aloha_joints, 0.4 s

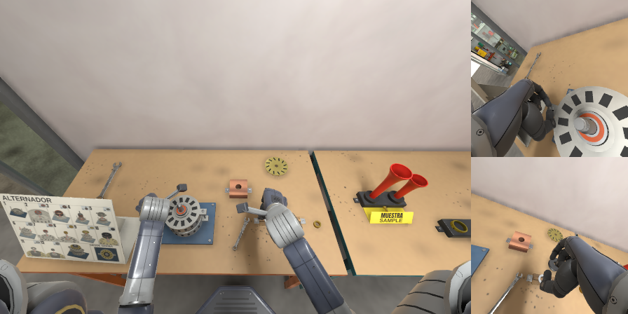R joints -30 -12 1 116 -23 -67 50, 401 -92 188, 13 17 -98, 96 -27 9, 13, tips 17 27 106, 17 67 108, 7 43 74, -10 40 66, -21 39 60. L joints 3 -6 0 101 -27 -70 48, 415 292 118, 0 0 -100, -69 -73 0, 0, tips 16 -35 107, 19 -56 109, 7 -45 63, -10 -43 56, -22 -41 51. Torso joints 803. Base. Head 0 50. Camera 109 0 810, 64 0 -77, 0 -100 0
[0.049, -0.102, -0.008, 1.768, -0.468, -1.213, 0.837, 0.00, 0.016, -0.035, 0.107, 0.019, -0.056, 0.109, 0.007, -0.045, 0.063, -0.010, -0.043, 0.056, -0.022, -0.041, 0.051, -0.532, -0.207, 0.024, 2.026, -0.393, -1.171, 0.875, 0.14, 0.017, 0.027, 0.106, 0.017, 0.067, 0.108, 0.007, 0.043, 0.074, -0.010, 0.040, 0.066, -0.021, 0.039, 0.060, 0.803, 0.000, 0.000, 0.000, 0.001, 0.872]

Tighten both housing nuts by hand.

[0.078, -0.154, 0.081, 1.801, -0.233, -1.047, 0.409, 0.00, 0.020, -0.057, 0.091, 0.023, -0.034, 0.091, 0.007, -0.045, 0.063, -0.010, -0.044, 0.055, -0.021, -0.041, 0.052, -0.532, -0.207, 0.024, 2.026, -0.394, -1.172, 0.875, 0.14, 0.017, 0.027, 0.106, 0.017, 0.067, 0.108, 0.007, 0.043, 0.074, -0.010, 0.040, 0.066, -0.021, 0.040, 0.060, 0.803, 0.000, 0.000, 0.000, 0.001, 0.871]
